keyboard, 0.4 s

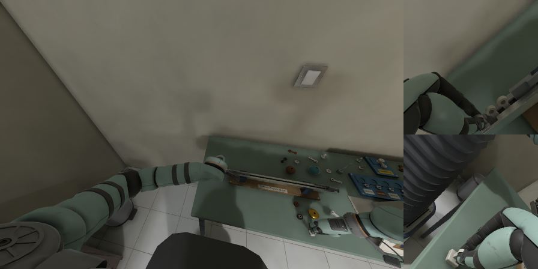R 411 617 93, 0 100 0, -98 -1 22, 0, tips 12 34 105, 14 45 106, 6 37 55. L 86 574 336, 13 99 4, -15 6 -99, 0, tips 13 -34 104, 14 -45 105, 5 -38 53. Base. Head 11 41. Camera 645, -1 71 70, 100 2 0

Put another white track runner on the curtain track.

R> middle 0 0 -1 L> d1
